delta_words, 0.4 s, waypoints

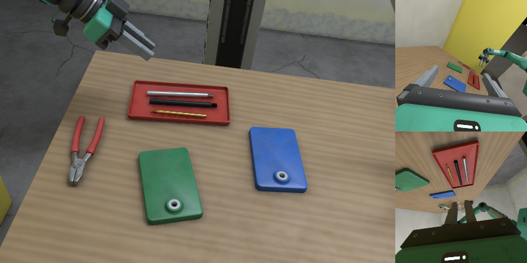R -62 465 664, 77 64 -1, 1 0 100, 18. L 452 374 490, -98 7 -18, -19 -32 93, 110. Camera 613, 6 72 69, 100 -8 0

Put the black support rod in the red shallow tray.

done
